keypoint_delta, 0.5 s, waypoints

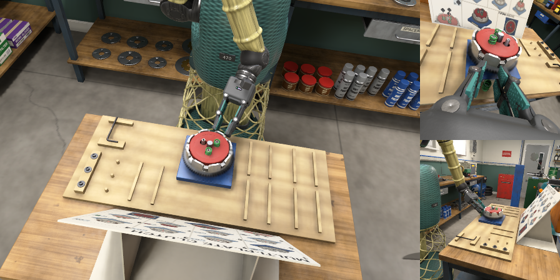R 92 685 599, -37 53 -76, -90 0 43, 27. Camera 752, 6 78 63, 100 -8 0

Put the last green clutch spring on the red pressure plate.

R500500500486500507514500493
